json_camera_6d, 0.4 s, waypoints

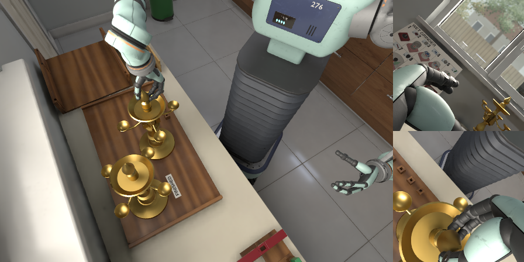R -143 -97 640, -42 64 64, 74 -16 65, 23, tips 12 21 104, 21 57 105, 6 56 105. L 382 101 619, -92 -38 8, 36 -76 54, 81, tips 13 10 103, 18 -89 104, 3 -89 105. Camera 829, 2 -49 -87
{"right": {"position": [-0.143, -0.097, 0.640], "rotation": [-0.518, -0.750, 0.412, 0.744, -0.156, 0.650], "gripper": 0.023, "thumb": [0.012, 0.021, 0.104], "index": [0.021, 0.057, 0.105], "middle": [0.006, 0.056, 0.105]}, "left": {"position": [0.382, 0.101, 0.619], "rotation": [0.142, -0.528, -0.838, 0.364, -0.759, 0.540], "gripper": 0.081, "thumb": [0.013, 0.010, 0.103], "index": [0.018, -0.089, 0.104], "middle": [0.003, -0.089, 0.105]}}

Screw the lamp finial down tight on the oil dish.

{"right": {"position": [-0.142, -0.096, 0.639], "rotation": [0.311, -0.822, 0.476, 0.827, 0.481, 0.292], "gripper": 0.008, "thumb": [0.015, 0.035, 0.100], "index": [0.019, 0.050, 0.104], "middle": [0.005, 0.052, 0.104]}, "left": {"position": [0.382, 0.100, 0.619], "rotation": [0.142, -0.529, -0.837, 0.364, -0.758, 0.541], "gripper": 0.081, "thumb": [0.013, 0.010, 0.103], "index": [0.018, -0.089, 0.104], "middle": [0.003, -0.089, 0.105]}}
